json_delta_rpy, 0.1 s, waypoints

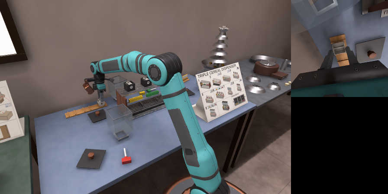R 897 1 61, 1 8 -100, -96 27 1, 40. Base. Camera -47 526 668, 60 -62 -50, -72 -69 -1

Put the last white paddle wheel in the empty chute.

{"arm": {"position": {"x": -0.2, "y": 0.8, "z": -3.9}, "rotation": {"roll": 0.9, "pitch": -0.4, "yaw": 0.3}, "grip": 0.27}, "base": {"forward": 0.6, "left": 0.4, "turn_left": 0.0}}
